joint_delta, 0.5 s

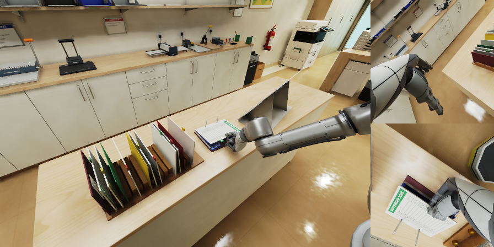R joints 75 80 -114 116 31 -28 -103, 653 -372 42, 90 24 -36, -35 -9 -93, 0, tips 17 42 133, 18 61 136, 7 49 68, -11 46 60. L joints 0 84 45 129 91 -99 35, 429 498 378, 0 0 -100, -100 -1 0, 104, tips 9 10 133, 25 -112 135, 6 -113 135, -11 -113 131. Torso joints 736. Base. Head -14 38. Camera 138 -21 588, 76 -19 -62, -24 -97 0

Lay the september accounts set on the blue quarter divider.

R611519403557632471423501t500504499i501492497m500498508r500498507 L500500502499501499500500 B500500500
